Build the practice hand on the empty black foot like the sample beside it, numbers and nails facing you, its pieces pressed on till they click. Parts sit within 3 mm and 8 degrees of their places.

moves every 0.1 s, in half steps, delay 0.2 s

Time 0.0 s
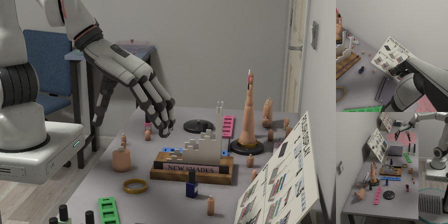C519 R482595492499600500597501476136t521485675i530648677m506649678r482650673l460647646e387503573

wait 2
Ri501500500m501500500r500485502l500497502
Ri503500500m502500500r501441491l502469509
Rm503500500r502416458l509424494
Ri503501500r503429424l511414454
Rr501468434l507445436
Rr501494465l501486451
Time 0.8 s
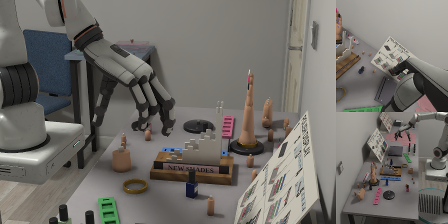C519 R482595492499600500597501476136t521484675i534649677m509649678r485557614l469558622e387503573

Rl499502478
Ri500499500r501500497l501501492
R506512506500506500500t500506502i500494501m500494500l501500495
R517532517500514500500t500511502i500489501m500488500
R525540527500522500500t500511501i500493499m500488500
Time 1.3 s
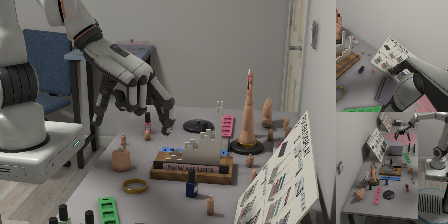C519 R483595492499600500597501475136t521485675i534642679m509648678r486557594l470555586e387503573

R530532533500526500500t500511500m500488500
R530524537500528498500t500509499i500494498m500488500
R530522539500528498500t500511500i500489500m500488500
R528518537498526498500t500512500i500488500m500488500
R526518539500526500500t500512500i500487500m500489500
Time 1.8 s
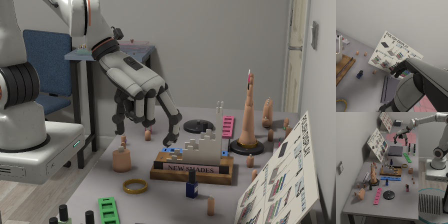C519 R491605502499600501587501450099t522505677i534627678m509625678r486557594l469555585e384504573

R522516539500524500500t500509500i500495500m500495500
R520518537500524498500t500503500i500495500m500496500
R518516537500526498500t500498500i500499500m501500500
R514518543502528500500t500505500i500495500m500496500r500501499l501500499
R512520549500530500500t500501500i500499500m500499500r500501500l501500500
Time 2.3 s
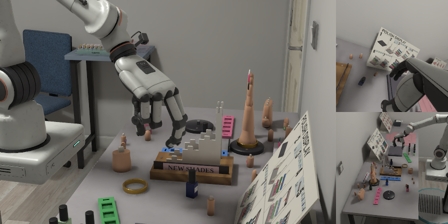C519 R496609511499600501574501433081t522514677i533617678m509617678r486557594l469555585e383504571

R510522552500530500500t500505500i500497500m500497500
R509522556500532500500t500499500i500501500m500501500r500500501
R500530574502542500500
R488536591502550500500t500499500
R475536595502552500500
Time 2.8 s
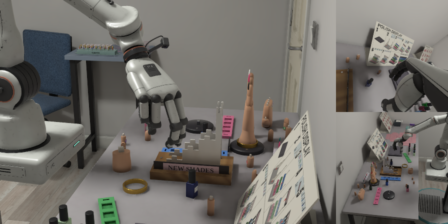C519 R498616529500600500546500411078t522517677i533616678m509616678r486557594l470555585e386503567

R461538596502552502500
R446538591502552502500
R438538583504550504500
R430536575506546504500
R421536570506546504500
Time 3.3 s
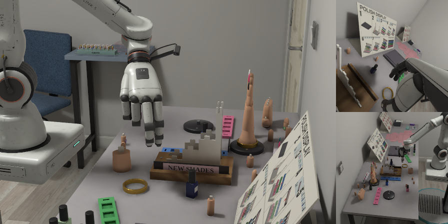C519 R487625551502600498504498400078t522517677i533616678m509616678r486557594l470555585e396503567

R417538562506544504500
R424540552506540504500
R442542535504530504500
R463538520504518504500
R482524509504508504500
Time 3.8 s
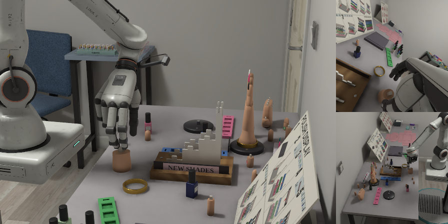C519 R469635566502600498467499406078t522517677i533616678m509616678r486557594l470555585e401503570

R494510500504504504500
hold
R498502498
R498500500
hold
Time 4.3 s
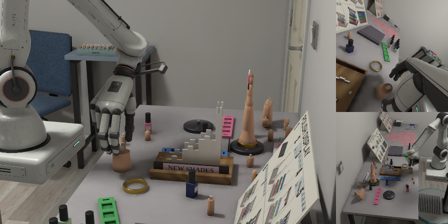C519 R466638567500600500463500407078t522517677i533616678m509616678r486557594l470555585e404504571

hold
R500502498
R498516494500498500500
R498534490
R498550492500498500500
R500554498
R500548500
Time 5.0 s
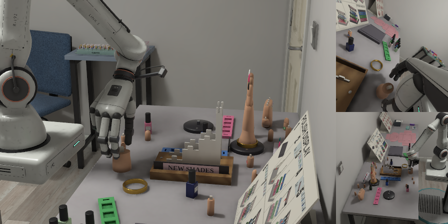C519 R466643566500600500464500407078t522517677i533616678m509616678r486557594l470555585e409505573

R498536500
R498522498
hold
R498502498
hold
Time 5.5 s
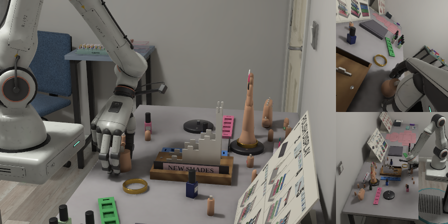C519 R466654566500600500465499406078t522517677i533616678m509616678r486557594l470555585e416507576

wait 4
R500498498
hold
hold
hold
Rt500505500i500495500m500495500
hold
R500498496t500505500i500495500m500495500
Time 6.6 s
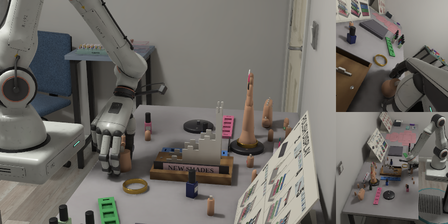C519 R466654566500600500465500406076t522518677i533615678m509615678r486557594l470555585e416506576

Rt500504500i500495500m500495500
R498500498t500504500i500495500m500495500
R498500500t499504500i500495500m500495500
Rt499504500i500495500m500495500
Rt500504500i500495500m500495500
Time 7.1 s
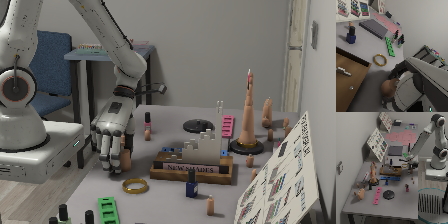C519 R466654566500600500465500406061t522525677i533607678m509607678r486557594l470555585e416506575

Rt500504500i500495500m500495500
Rt500505500i500495500m500495500
Rt500500499i500499500m500495500
Rt500501500i500499500m500499500
Rt501507499i500497499m500498499r500500499l500500499
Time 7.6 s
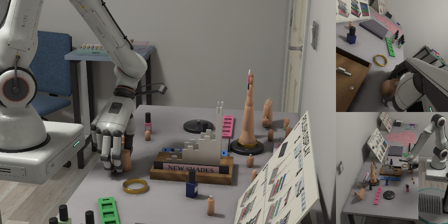C519 R466654566500600500465500406051t521527677i534601678m509599678r486557594l470555585e416506575

Rt501514498i500494499m500496498r500500496l500500496
Rt501517497i499492499m500494498l501500496
Rr500500496l501501496
Rt501516497i499491498m500493498r500500496l501501496
Rr500500496
Rr500501496l501501497
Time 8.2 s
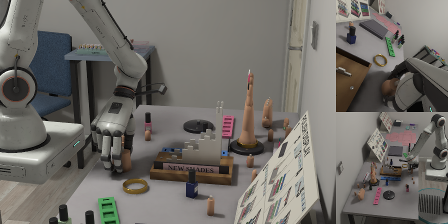C519 R466654566500600500465500406048t521530676i534600678m509599678r486557588l470556579e416506575

Rr500501496l500501497
hold
Rr499501496l500501497
hold
hold
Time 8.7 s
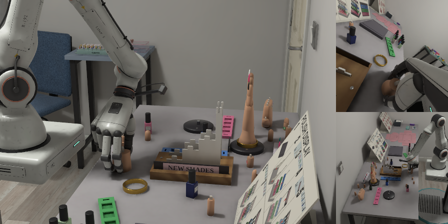C519 R466654566500600500465500406048t521530676i534600678m509599678r486558583l470557575e416506576

Rr500502498l500501498
hold
hold
R502484504500498500500
R511470514500494500500
R526462535500486500500
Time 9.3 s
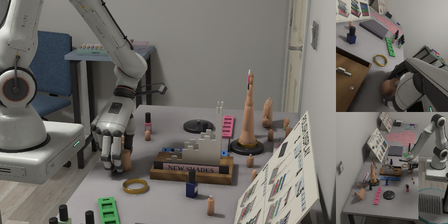C519 R466653566500600500465500406048t521530676i534600678m509599678r486560580l469559572e415506575

R541462556500480500500
R551466572500474500500
R558472577502472500500
R560476579502470500500
R558478577502470498500
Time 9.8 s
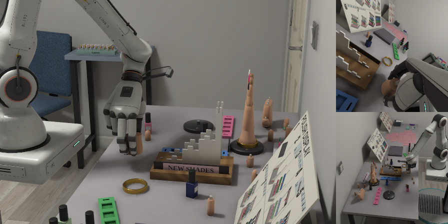C519 R479643584499600499487499401048t521530676i534600678m509599678r486560580l469559572e414507579

R560478579502470498500
R560480579502470498500
R562482581502468500500
R560482579502470500500
R558484577502470498500
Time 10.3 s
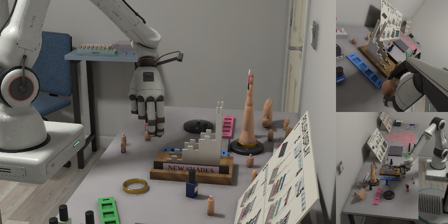C519 R494638604499600499513499401048t521530676i534600678m509599678r486560580l469559572e421510587

R560488579504468498500
R560492581504468498500
R560494579502470498500
R562496581502470498500
R562500581502468498500
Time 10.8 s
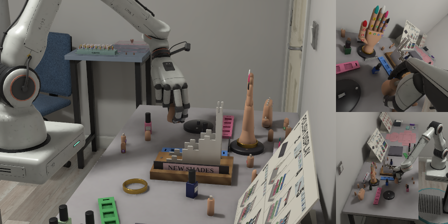C519 R512636628499600499543499410048t521530676i534600678m509599678r486560580l469559572e428516597

R560504579504468498500
R556510573504472498500
R545514556504478496500
R530516539502484496500
R515510519
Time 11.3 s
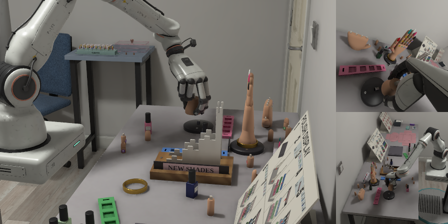C519 R526639647499600499563500423048t521530676i534600678m509599678r486560580l469559572e435525606

R504504504
R500500498
hold
R498498498502498500500
Rt502516497r499501499
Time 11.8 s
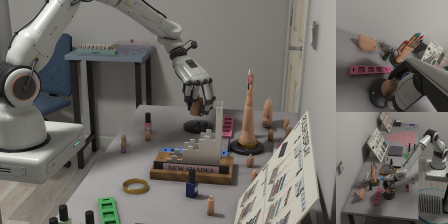C519 R528640649500600499565500424048t521530676i534600678m509599678r486560580l469559572e436526608

hold
hold
R502512498
R504526498500498500500
R504528496
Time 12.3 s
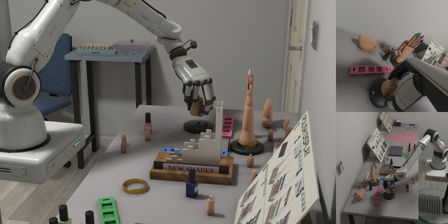C519 R528642649500600500566500425048t522530676i534600678m509599678r485561579l469559572e437526608

R500518496
R498512498
R498514500
R498514498
R498512498
